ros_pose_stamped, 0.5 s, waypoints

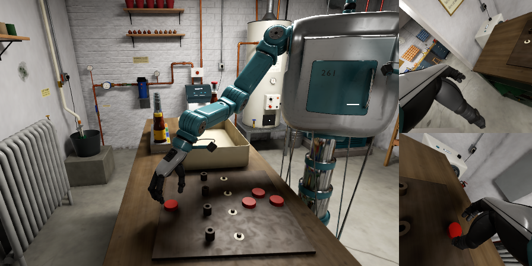R 572 -463 57, 0 0 -100, 88 -48 0, 54, tips 15 12 125, 24 81 126, 6 82 126. L 436 129 260, 0 0 -100, -100 0 0, 96, tips 15 12 123, 21 -106 124, 4 -106 125. Base. Camera 1066 -166 453, -87 -35 -34, -37 93 -1
right_pose: {position: {x: 0.5723, y: -0.4633, z: 0.0570}, orientation: {x: -0.861, y: -0.509, z: 0.000, w: 0.001}}
right_gripper: {position: 0.0543}
right_thumb: {thumb_x: 0.0153, thumb_y: 0.0120, thumb_z: 0.1246}
right_index: {index_x: 0.0240, index_y: 0.0811, index_z: 0.1259}
right_middle: {middle_x: 0.0059, middle_y: 0.0816, middle_z: 0.1259}
left_pose: {position: {x: 0.4362, y: 0.1293, z: 0.2599}, orientation: {x: -0.707, y: 0.707, z: 0.000, w: 0.000}}
left_gripper: {position: 0.0960}
left_thumb: {thumb_x: 0.0152, thumb_y: 0.0120, thumb_z: 0.1231}
left_index: {index_x: 0.0212, index_y: -0.1057, index_z: 0.1242}
left_middle: {middle_x: 0.0041, middle_y: -0.1062, middle_z: 0.1253}
base: {forward: 0.0000, left: 0.0000, turn_left: 0.000}

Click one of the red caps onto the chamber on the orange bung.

right_pose: {position: {x: 0.5723, y: -0.4635, z: 0.0238}, orientation: {x: -0.861, y: -0.509, z: 0.000, w: 0.001}}
right_gripper: {position: 0.0441}
right_thumb: {thumb_x: 0.0154, thumb_y: 0.0169, thumb_z: 0.1241}
right_index: {index_x: 0.0235, index_y: 0.0764, index_z: 0.1253}
right_middle: {middle_x: 0.0062, middle_y: 0.0765, middle_z: 0.1248}
left_pose: {position: {x: 0.4364, y: 0.1293, z: 0.2600}, orientation: {x: -0.707, y: 0.707, z: 0.000, w: 0.000}}
base: {forward: 0.0000, left: 0.0001, turn_left: 0.000}
